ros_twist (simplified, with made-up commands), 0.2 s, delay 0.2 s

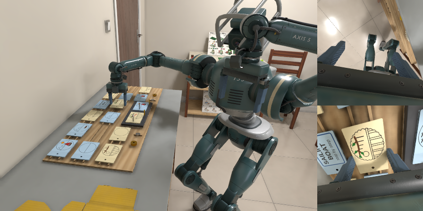R 419 -491 43, 1 1 -100, -72 69 0, 73. L 357 215 309, 0 0 -100, 0 -100 0, 110. Base. Camera 889 527 560, -54 -72 -43, -81 59 2

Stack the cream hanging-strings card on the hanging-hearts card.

right_twist: {linear: {x: 0.005, y: 0.195, z: 0.075}, angular: {x: 0.00, y: 0.00, z: 0.00}}
right_gripper: {position: 0.063}
left_twist: {linear: {x: 0.000, y: 0.000, z: 0.000}, angular: {x: 0.00, y: 0.00, z: 0.00}}
left_gripper: {position: 0.110}
cmd_vel: {linear: {x: 0.000, y: 0.000}, angular: {z: 0.00}}
